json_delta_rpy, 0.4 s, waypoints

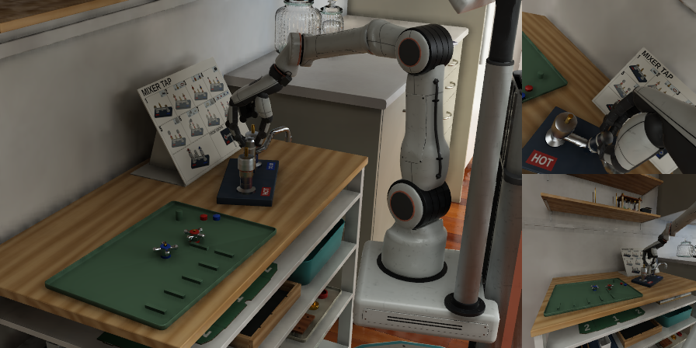R 531 -250 137, -1 1 -100, 100 -1 -1, 21, tips 20 42 176, 34 84 178, 9 85 178, -14 60 80, -31 59 72. Base. Camera 107 1601 857, 19 -90 -40, -98 -21 1

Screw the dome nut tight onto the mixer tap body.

{"arm": {"position": {"x": -1.1, "y": -1.7, "z": 1.2}, "rotation": {"roll": -0.3, "pitch": -0.3, "yaw": -10.1}, "grip": 0.05, "thumb": {"thumb_x": 4.4, "thumb_y": 34.3, "thumb_z": -12.0}, "index": {"index_x": -3.6, "index_y": -19.0, "index_z": -7.2}, "middle": {"middle_x": -1.1, "middle_y": -18.6, "middle_z": -8.5}, "ring": {"ring_x": -0.2, "ring_y": 0.4, "ring_z": -0.4}, "little": {"little_x": 0.6, "little_y": 0.0, "little_z": 0.0}}, "base": {"forward": -0.1, "left": 0.1, "turn_left": 0.0}}
